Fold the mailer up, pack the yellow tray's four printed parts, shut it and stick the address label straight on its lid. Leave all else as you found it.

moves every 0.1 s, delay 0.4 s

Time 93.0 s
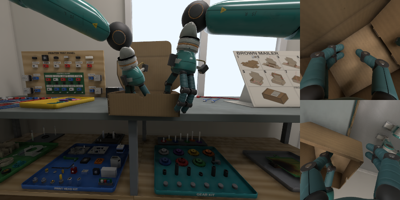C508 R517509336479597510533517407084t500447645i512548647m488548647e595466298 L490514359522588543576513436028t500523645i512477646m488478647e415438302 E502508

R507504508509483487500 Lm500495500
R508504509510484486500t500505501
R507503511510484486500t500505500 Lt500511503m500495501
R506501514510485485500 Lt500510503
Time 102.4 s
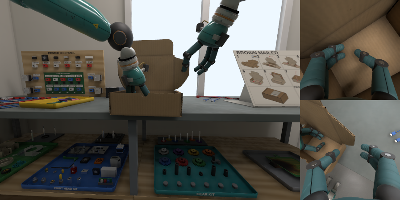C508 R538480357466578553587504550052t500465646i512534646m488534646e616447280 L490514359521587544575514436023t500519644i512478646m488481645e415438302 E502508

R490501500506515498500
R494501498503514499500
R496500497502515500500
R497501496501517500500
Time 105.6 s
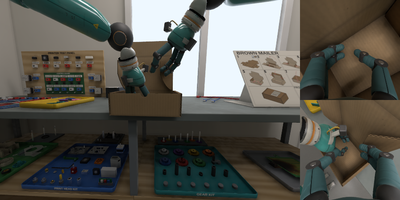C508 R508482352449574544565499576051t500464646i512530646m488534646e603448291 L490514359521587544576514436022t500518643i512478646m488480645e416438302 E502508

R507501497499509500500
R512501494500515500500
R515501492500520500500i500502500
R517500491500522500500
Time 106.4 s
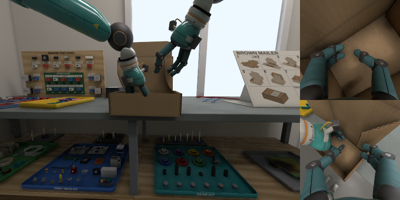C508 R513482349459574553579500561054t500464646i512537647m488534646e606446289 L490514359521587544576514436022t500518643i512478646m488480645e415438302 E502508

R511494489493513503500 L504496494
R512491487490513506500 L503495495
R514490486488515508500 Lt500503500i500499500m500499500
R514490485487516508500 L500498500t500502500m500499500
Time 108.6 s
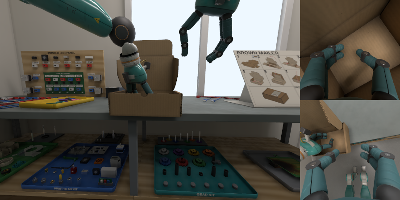C508 R533473331485589543596524485053t500464646i512535647m488534646e610437281 L491512357520588543577514437030t500524645i512477646m488477647e416437301 E502508

R550498477498495499500 L506500504506477496500
R551498477498495498500 L507500503506476496500
R550498477498495498500 L507499504506478497500
R549498478498495499500 L504502512504486498500
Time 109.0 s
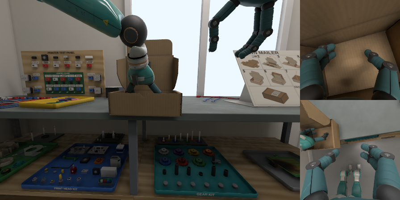C508 R551472323484590540597522491053t500464646i512535647m488534646e622438267 L494511358508582556594513468075t500547645i512455646m488454647e423435303 E502508

R547498479498495499500 L502504521
R541498481499496499500 L501503526500499500500
R534499484499496499500 L501501528500499500500
R520499491 L501500528500498500500
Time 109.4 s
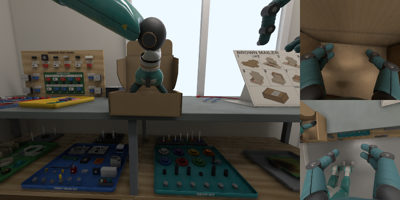C508 R573471313483591537598520498053t500464646i512535647m488534646e633441244 L497511361493577564600509500080t500549645i512452647m488452647e434436305 E502508

R507500498 L500500528
L500500528500499500500e511507502
L500501525501498500500e512508502
L501500520e511508502
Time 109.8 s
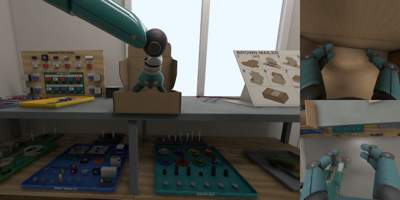C508 R590471305481592535598519503053t500464646i512535647m488534646e636443225 L497512372491577563600509504080t500549645i512452647m488452647e438440307 E502508

L501500515e507506501
L500500508500500499500e503501500
Le500500500
hold
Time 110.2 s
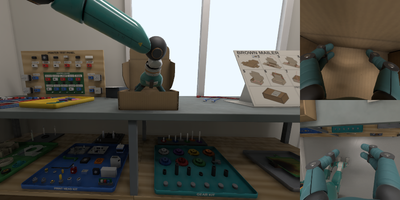C508 R591471305481592534598519503053t500464646i512535647m488534646e636443223 L497512383488577563599509507080t500549645i512452647m488452647e443444308 E502508

L500500500
L500499499
L501493490
L502485478
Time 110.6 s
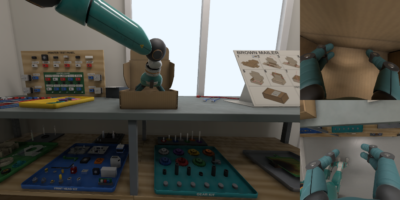C508 R590471305482592534598518503053t500464646i512535647m488534646e636443224 L497512386489577563599509507080t500549645i512452647m488452647e445445308 E502508

L502474469
L500465465
L499458463
L496457462499500501500
L486461466497500501500
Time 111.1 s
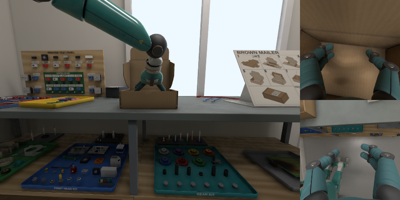C508 R590471305482592534598518503053t500464646i512535647m488534646e636443224 L497509381489576564599508507080t500549645i512452647m488452647e443442307 E502508

L473468473495500500500
L457478483492501499500e455486483
L446486490490501498500e447493481
L441490493489501498500e446500480
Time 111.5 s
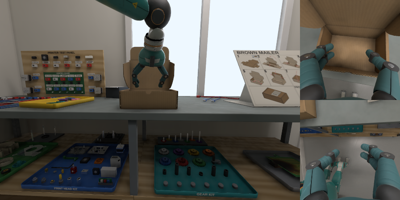C508 R590471305481592534598519503053t500464646i512535647m488534646e636443224 L497492365489576564599509507080t500549645i512452647m488452647e436429302 E502508

L441490494489502498500e449505479
L442490494489502498500e454506477
L442491494490501498500e459507476
L442491494490501498500e464508476
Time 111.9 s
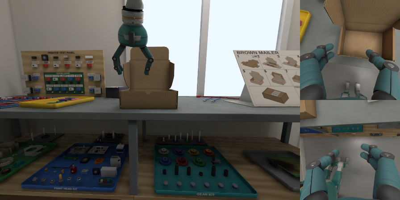C508 R590471305481592534598519503053t500464646i512535647m488534646e636443224 L480482357491583556600508505080t500549645i512452647m488452647e418423295 E502508

L441490494489502498500e469508477
L442490494489502499500
L445491494490502499500
L451493495492501499500
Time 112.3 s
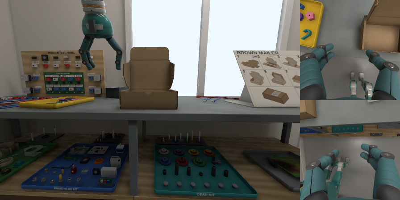C508 R590471305481592534598519503053t500464646i512535647m488534646e636443223 L454478353496591542600504501080t500549645i512452647m488452647e397425285 E502508

L459494496493501499500
L476496498
hold
L500500500
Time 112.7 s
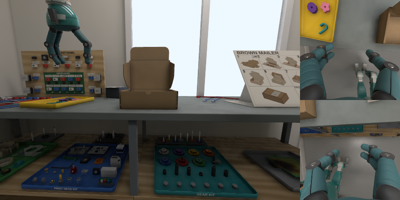C508 R590471305481592535598519503053t500464646i512535647m488534646e636443223 L429474350499596527600501498080t500549645i512452647m488452647e385429275 E502508

hold
hold
B505504500
B512510500
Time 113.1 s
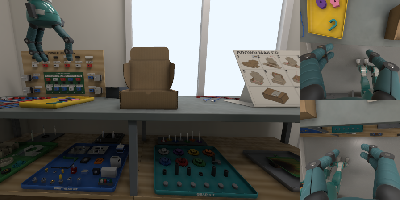C508 R590471305482592534598518503053t500464646i512535647m488534646e636443223 L418472348501598521600500497080t500549645i512452647m488452647e382431272 E502508

B521517500
B529524500
B535529500
R499500501 B539531500
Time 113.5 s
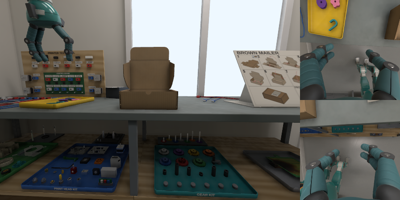C508 R590471305481592535598519503053t500464646i512535647m488534646e636443224 L418472348500598522600500497080t500549645i512452647m488452647e381431273 E502508

B541533499
B541533499
B539532500
B535529500
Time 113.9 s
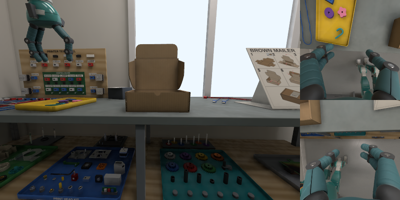C508 R590471305481592535598519503053t500464646i512535647m488534646e636443224 L418472348500598522600500497080t500549645i512452647m488452647e382431273 E502508

B529524500
B522518500
L502499498500500500500 B514511500
B506504500
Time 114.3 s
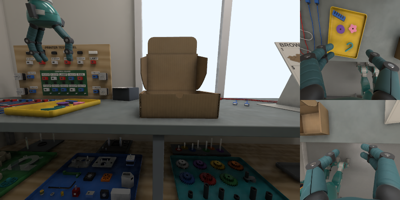C508 R590471305482592534598518503053t500464646i512535647m488534646e636443223 L418473348501598521600500497080t500549645i512452647m488452647e382431272 E502508

L501498499
L501498499
hold
hold
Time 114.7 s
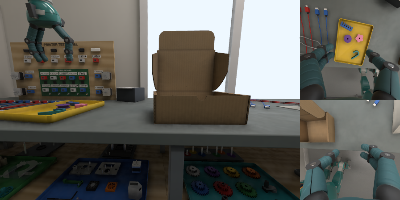C509 R590471305482592534598518503053t500464646i512535647m488534646e636443223 L418473348501598521600500497080t500549645i512452647m488452647e382431272 E502508

hold
hold
hold
L501503498500493500500t500490500i500509500m500508500
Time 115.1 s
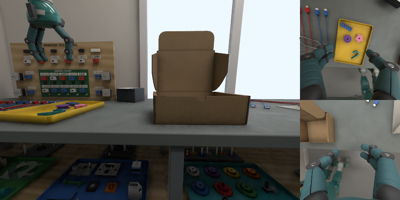C508 R591471305482592534598518503053t500464646i512535647m488534646e636443224 L418472348501598521600500497080t500549645i512452647m488452647e382431273 E502508

L502506497499486499500t500495500i500503500m500502500
L503508495499480498500t500485499i500511500m500511500
L504509494499476498500t500497500i500505500m500505500
L504510494499474499500t500496500i500505500m500505500
L504510494499473499500t500498500m500502500
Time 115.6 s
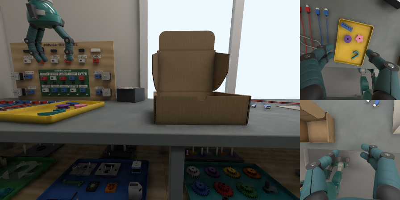C508 R590471305482592534598518503053t500464646i512535647m488534646e636443223 L418473348500598521600500501078t500548645i512453647m488453647e382431273 E502508

L504510493499473498500t500485498i500511499m500511499
L504510493498473498500t500499500i500502500m500503500e503497502
L504510494498472498500e504497503
L505510494499472498500e503499503
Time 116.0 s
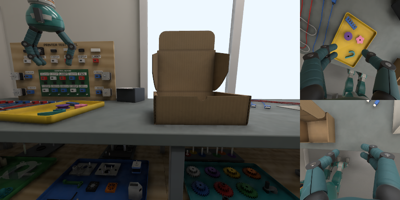C508 R590471305482592534598518503053t500464646i512535647m488534646e636443223 L420477346495598519594498534060t500538645i512462647m488461647e382431273 E502508

L504511493499473498500e503499503
L504510494499473498500
L503510494499473498500
L504511494498473498500
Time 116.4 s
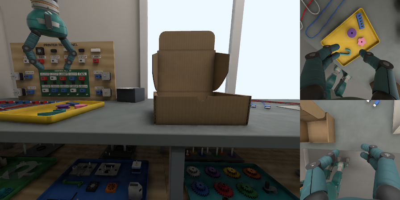C508 R590471305482592534598518503053t500464646i512535647m488534646e636443223 L421481343491599515572496569051t500534645i512466646m488466646e383431274 E502508

L504511493498473498500
L504510493499473499500
L503510494499473499500
L503510494499473498500e502498501
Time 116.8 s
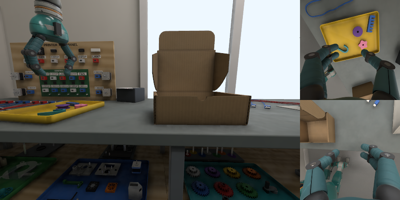C508 R591471305482592534598518503053t500464646i512535647m488534646e636443223 L423486340490599509539495592055t500537645i512464647m488464647e384431275 E502508

L503510494499473498500
L504509494499474498500
L503509495499476498500
L503508495499479498500
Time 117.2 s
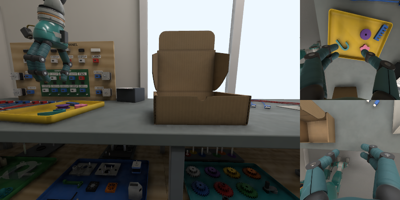C508 R590471305482592534598518503053t500464646i512535647m488534646e636443223 L425490337489599503499497600055t500537645i512464647m488464647e385431277 E502508

L502506496499483499500
L502505497499487499500
L501503498500493499500
L500501499500498500500
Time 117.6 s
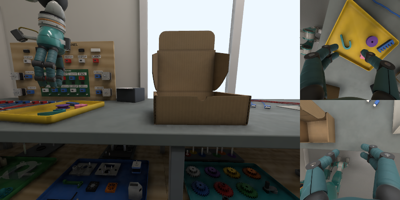C508 R590471305482592534598518503053t500464646i512535647m488534646e636443223 L426494334492600498461498592055t500537645i512464647m488464647e385431277 E502508

hold
hold
L500514499496500506500
L501528497492500511500
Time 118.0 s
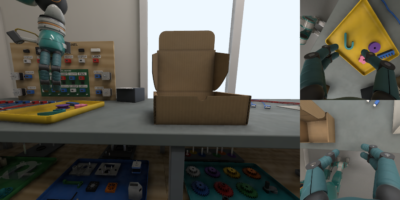C508 R590471305482592534598518503053t500464646i512535647m488534646e636443223 L427497333494600496444500583055t500537645i512464647m488464647e385432277 E502508

L501533498493500510500e519503521
L500529499496500507500
L500523499
L500517499
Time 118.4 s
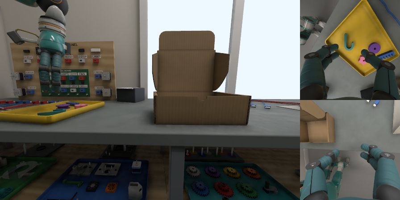C508 R590471305482592535598518503053t500464646i512535647m488534646e636443224 L427499332491599494443500582055t500537645i512464647m488464647e386432279 E502508

L500509500500500500500
hold
hold
Lt500496500i500504500m500504500
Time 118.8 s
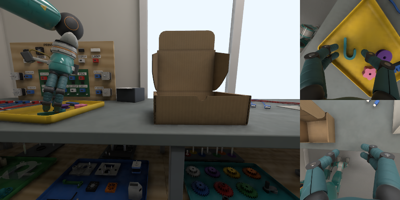C508 R590471305482592534598518503053t500464646i512535647m488534646e636443223 L427511332480597486443500582055t500537645i512464647m488464647e392434286 E502508

Lt500488500i500512500m500512500
hold
Lt500488500i500512500m500512500
Lt500488500i500512500m500512500
Lt500493500i500504500m500508500
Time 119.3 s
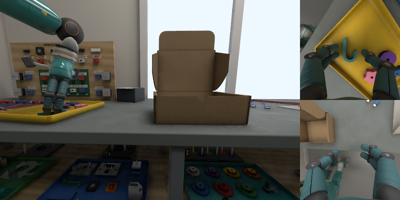C508 R590471305482592534598518503053t500464646i512535647m488534646e636443223 L427513332480597486443500582055t500536645i512465647m488464646e392435286 E502508

Lt500496498i500503498m500503499
Lt500491496i500507497m500506497
L499500500t500487494i500510496m500509496
L500494500m500509497
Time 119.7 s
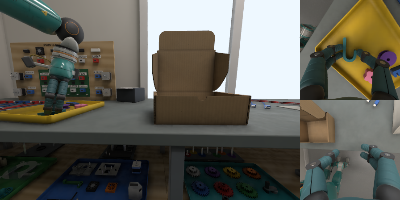C508 R590471305482592534598518503053t500464646i512535647m488534646e636443223 L427513332480597486443500582032t500524646i512476647m488475647e392435286 E502508

L500484500t500489497m500509498
L500470500t500492498i500508498m500507499
L500462500
L500474500m500507498
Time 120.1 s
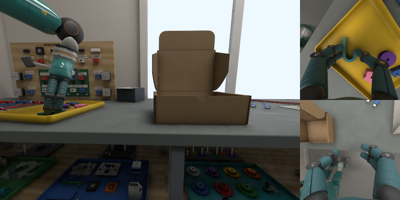C508 R590471305482592534598518503053t500464646i512535647m488534646e636443223 L427513331480597486443500582030t500523645i512476647m488476646e392435286 E502508

L500491500t500491497
hold
hold
L511488497
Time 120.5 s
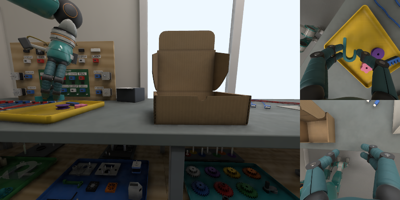C508 R590471305482592534598518503053t500464646i512535647m488534646e636443223 L427500332480597487443500582030t500524645i512476646m488476647e391432284 E502508

L523475494500502500500
L531471491501509500500e514482501
L532475490503516500500
L528482492504521500500
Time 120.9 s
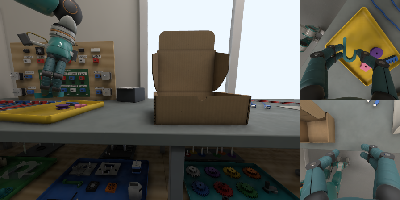C508 R590471305482592534598518503053t500464646i512535647m488534646e636443223 L427499331480597486443500582030t500524645i512476646m488476646e391431283 E502508

L523490494504525500500
L521494494505527500500
L520494494505527500500
L520494494505526500500e500502501
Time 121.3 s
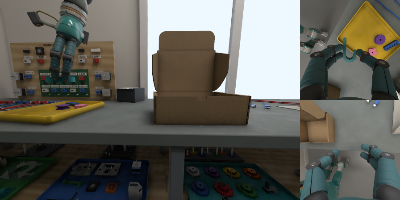C508 R590471305482592534598518503053t500464646i512535647m488534646e636443223 L440488328478597493458497591030t500524645i512476646m488476646e396425284 E502508

L520494495505526500500
L520495495505526500500
L522496494505527499500
L525499492504527500500
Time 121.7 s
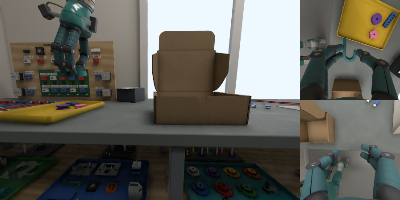C508 R590471305482592534598518503053t500464646i512535647m488534646e636443223 L449485326478597509496490599030t500524645i512476646m488476646e398423284 E502508

L527502492504526500500t500490497m500508498
L529504492505526500500t500491497m500507498
L529504492505527499500e507499504
L529504492505527499500e507499504
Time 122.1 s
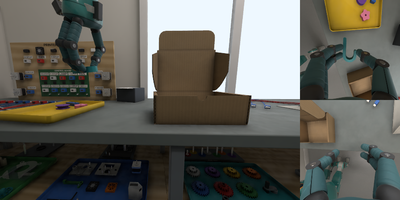C508 R591471305482592534598518503053t500464646i512535647m488534646e636443224 L459483324485596524536482592030t500524645i512476646m488476646e398423284 E502508

L529504492505526500500t500490497m500508498e507500505
L529505492505526500500t500491497m500507498e508501506
L532504494504526499500e511501507
L543504498503520499500
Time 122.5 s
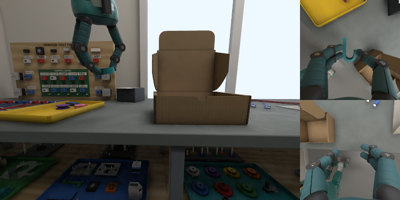C508 R590471305482592534598518503053t500464646i512535647m488534646e636443223 L472484321496593535569477569030t500524645i512476646m488476646e401423286 E502508

L557504503502513500500
L565504508501506500500
L565504513e563499517
L559505521501500499500t500490497i500509498m500508498
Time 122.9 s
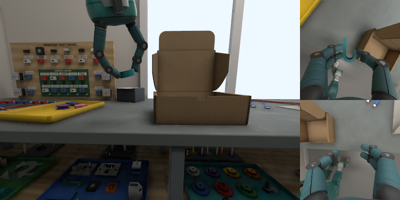C508 R590471305482592534598518503053t500464646i512535647m488534646e636443223 L486486318511591540589473536030t500524645i512476646m488476646e405423289 E502508

L553506528501500499500t500488497i500510498m500509498
L544508531t500487496i500511497m500510497
L537506529
L528505523
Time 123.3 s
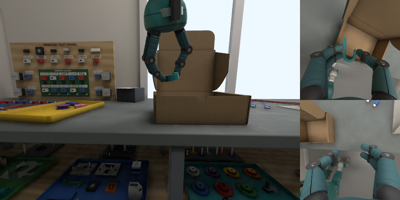C508 R590471305482592534598518503053t500464646i512535647m488534646e636443223 L514487323514590540592473528030t500524645i512476646m488476646e429423298 E502508

L521503518
L511502511t500489497i500509498m500509498
Lt500491497i500508498m500507498
L500500500
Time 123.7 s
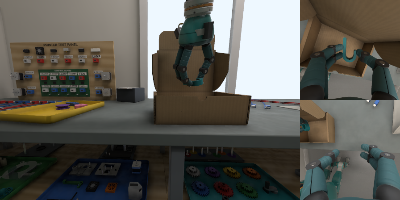C508 R590471305482592534598518503053t500464646i512535647m488534646e636443223 L532490335514590540592473528030t500523645i512477647m488476646e449428302 E502508

hold
hold
hold
L501514502
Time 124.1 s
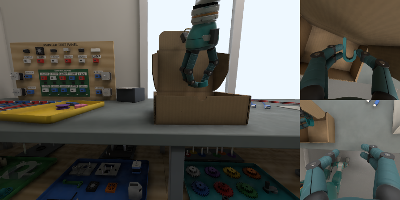C508 R590471305482592534598518503053t500464646i512535647m488534646e636443223 L537491339514590541592473528030t500523645i512476647m488476646e455431302 E502508

L503529503
L502535502e505515505
L500533501e504512504
L500527499
L500521499
